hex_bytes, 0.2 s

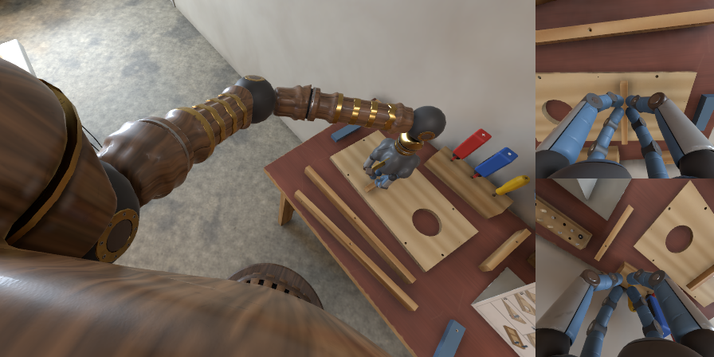R 756 651 247, 0 100 0, -43 0 90, 18, tips 0 -19 179, 19 0 179, 0 19 179, -18 0 179. L 373 772 390, 0 100 0, -97 0 25, 12, tips 0 16 179, 16 0 179, 0 -16 179, -16 0 179. Base. Camera 877, 0 90 45, 100 0 0

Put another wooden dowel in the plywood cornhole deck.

7245F98C27F67FB976E93800800800800800800800800800800800800800800800800800800EFE800800800800800800800800800800800800800800800
